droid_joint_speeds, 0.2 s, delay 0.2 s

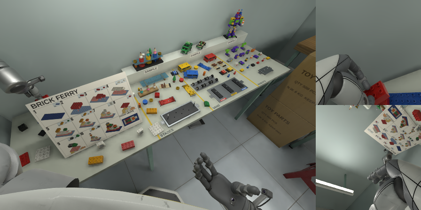R joints -43 20 -23 127 -39 63 -129, 228 -133 334, 13 28 95, 43 85 -31, 104, tips 9 -10 133, 25 112 135, 7 113 135, -11 113 131. L joints 67 98 -107 85 -119 35 -95, 473 714 137, -1 0 -100, -56 -83 0, 6, tips 17 -35 122, 19 -66 124, 7 -49 68, -11 -47 61. Torso joints 811. Base. Camera 124 16 702, 60 11 -80, 19 -98 0

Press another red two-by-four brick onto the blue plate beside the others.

[0.00, 0.00, 0.00, 0.01, 0.00, -0.01, 0.01, 0.00, 0.000, 0.000, 0.000, 0.000, 0.000, 0.000, 0.000, 0.000, 0.000, 0.000, 0.000, 0.000, -0.04, -0.32, -0.47, -0.40, 0.39, -0.96, -0.78, 1.00, 0.000, 0.000, 0.000, 0.000, 0.000, 0.000, 0.000, 0.000, 0.000, 0.000, 0.000, 0.000, -0.004, 0.000, 0.000, 0.00]
